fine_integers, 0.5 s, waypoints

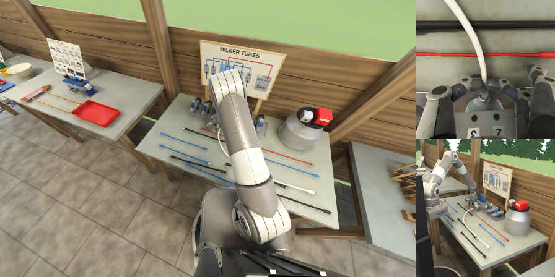R 681 91 24, 20 -1 -98, 39 92 7, 1, tips 0 -15 158, 30 95 176, 0 10 161, -30 94 177. Base. Head 2 56. Camera 9 160 863, 56 2 -83, 3 -100 0
68096,9056,2398,5877,28793,402,94,0,-1472,15808,3034,9452,17648,0,952,16052,-3034,9406,17676,0,0,0,349,9780

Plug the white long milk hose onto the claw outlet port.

68727,8800,2634,5780,28742,401,0,0,427,14557,3034,9362,17653,0,-1956,13850,-3034,9396,17655,7,0,-2,347,9765
